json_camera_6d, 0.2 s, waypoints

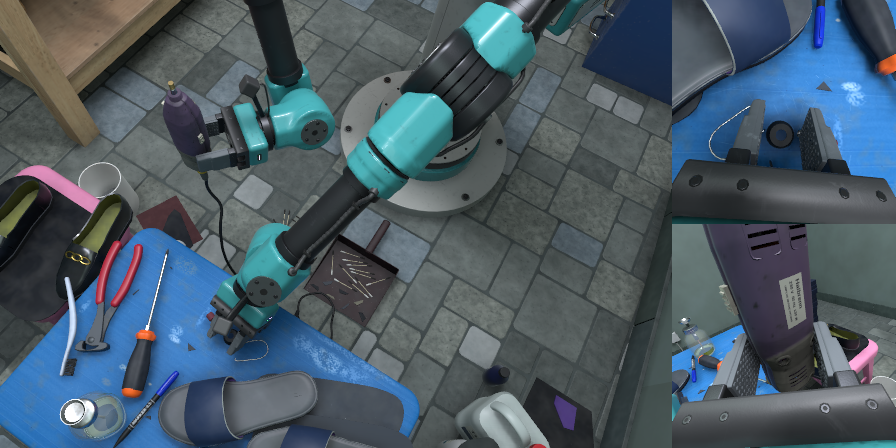R -224 -127 821, -92 29 -26, -37 -86 36, 53. L -190 196 871, -48 79 38, -78 -59 21, 36. Camera 917, 7 -41 -91
{"right": {"position": [-0.224, -0.127, 0.821], "rotation": [0.122, -0.431, -0.894, -0.369, -0.856, 0.363], "gripper": 0.053}, "left": {"position": [-0.190, 0.196, 0.871], "rotation": [-0.392, 0.197, -0.899, -0.782, -0.586, 0.212], "gripper": 0.036}}

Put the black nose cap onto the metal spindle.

{"right": {"position": [-0.224, -0.127, 0.820], "rotation": [0.126, -0.433, -0.892, -0.368, -0.856, 0.364], "gripper": 0.013}, "left": {"position": [-0.190, 0.197, 0.870], "rotation": [-0.390, 0.196, -0.900, -0.782, -0.587, 0.211], "gripper": 0.036}}
